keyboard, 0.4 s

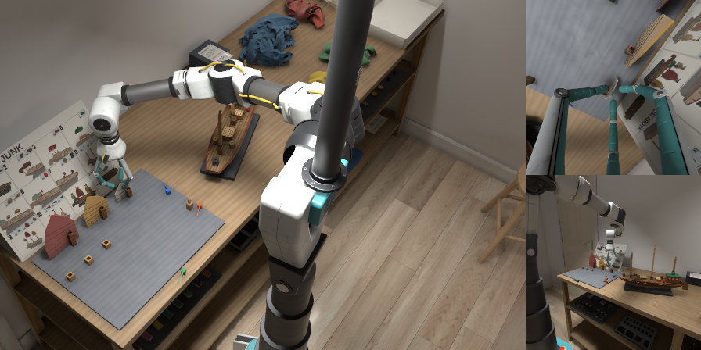R -381 1439 1186, 0 100 1, -81 -1 58, 26, tips 0 -19 199, 17 10 199, -17 10 199. Base. Camera 1524, 3 76 65, 100 -5 0

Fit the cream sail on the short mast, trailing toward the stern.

> f15 x1
